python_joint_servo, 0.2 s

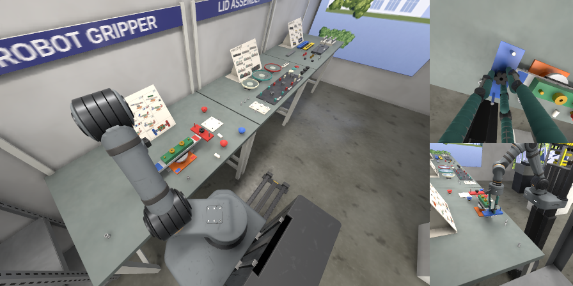R joints -44 52 27 117 -11 42 96, 497 65 121, 0 0 -100, 91 -42 0, 33. Torso joints 814. Base. Camera -7 114 793, 44 -47 -77, -73 -69 0
arm.servo_j([-0.772, 0.910, 0.463, 2.039, -0.191, 0.740, 1.672])
arm.gripper.move(0.033)
torso.move(0.814)
base.move(0.000, 0.000, 0.000)

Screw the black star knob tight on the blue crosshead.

arm.servo_j([-0.808, 0.959, 0.473, 2.020, -0.194, 0.752, 1.989])
arm.gripper.move(0.017)
